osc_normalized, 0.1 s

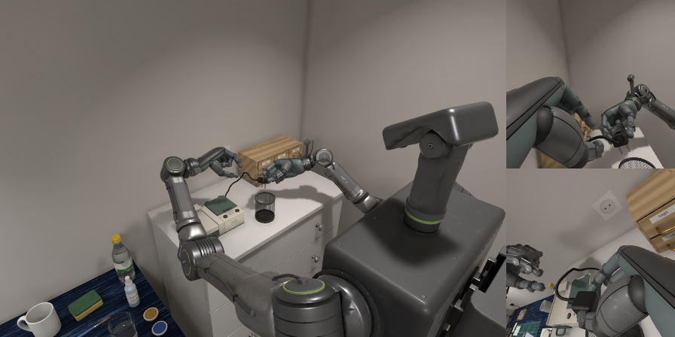R 678 -188 161, -5 97 -24, 97 -1 -25, 17, tips 18 32 148, 18 80 149, 8 54 75, -12 51 67, -26 50 60. L 724 -79 222, -33 -69 -64, -33 72 -61, 12, tips 18 -35 148, 18 -77 150, 7 -52 89, -12 -48 79, -25 -46 71. Camera -83 527 791, 66 -56 -49, -65 -76 -1

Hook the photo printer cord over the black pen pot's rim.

[0.000, 0.000, 0.000, 0.000, 0.000, 0.000, 0.97, 0.000, 0.000, 0.000, 0.000, 0.000, 0.000, 0.000, 0.000, 0.000, 0.000, 0.000, 0.000, 0.000, 0.000, 0.000, -0.015, -0.007, -0.003, -0.048, -0.069, -0.060, 0.79, 0.000, 0.000, 0.000, 0.000, 0.000, 0.000, 0.000, 0.000, 0.000, 0.000, 0.000, 0.000, 0.000, 0.000, 0.000]
